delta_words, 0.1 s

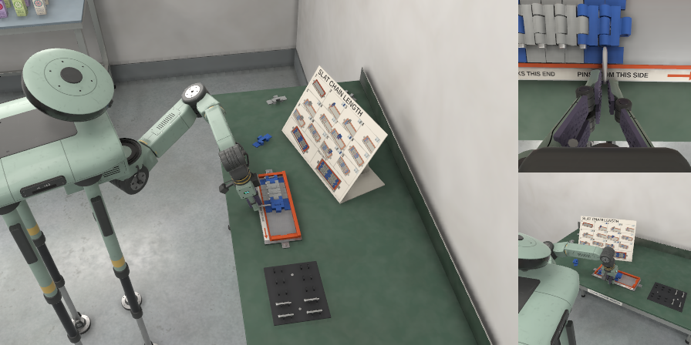R -21 1439 1200, 28 96 4, 16 0 -99, 8. Base. Camera 2349, 0 73 68, 100 1 0

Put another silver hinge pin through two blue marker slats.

R right 5 away 1 tipaway 0 close 8 B500500500
